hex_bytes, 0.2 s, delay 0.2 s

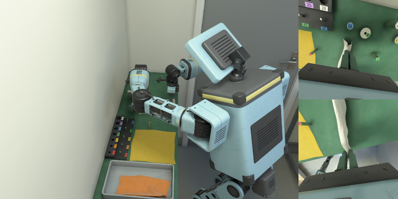R 134 1025 1346, -1 100 -2, 13 2 99, 8. L -52 1028 1375, 0 100 0, 14 0 99, 2. Base. Camera 1148, 0 60 80, 100 0 0

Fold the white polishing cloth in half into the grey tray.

86F8146B78007E67DCF2B8637E66BB7FC8037E4F91800800800
